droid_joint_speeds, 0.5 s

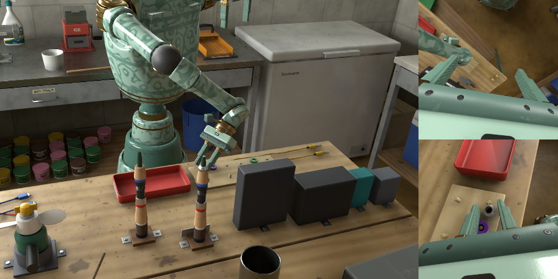R joints 87 13 -126 67 113 -113 13, 506 -269 27, -6 -71 -71, -100 9 0, 34. L joints 131 7 -93 82 164 -118 115, 412 -18 430, 0 0 -100, 0 100 0, 110. Torso joints 355. Base. Camera 1258 -1224 827, -53 69 -50, 77 63 5

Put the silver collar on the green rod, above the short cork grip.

[0.01, 0.00, 0.00, 0.01, 0.01, -0.01, 0.00, 1.00, 0.00, 0.00, 0.00, 0.00, 0.00, 0.00, 0.00, 0.00, 0.000, 0.000, 0.000, 0.000]
